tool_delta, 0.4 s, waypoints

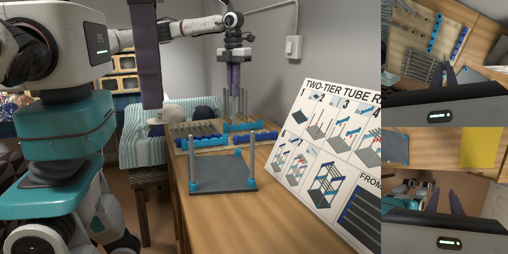R -53 68 339, 0 100 0, 6 0 -100, 30. L 153 207 993, 0 100 1, 64 1 -77, 11. Base. Camera 406, -2 32 95, 100 6 0

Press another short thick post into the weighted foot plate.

R500500500 L419584514499500500489
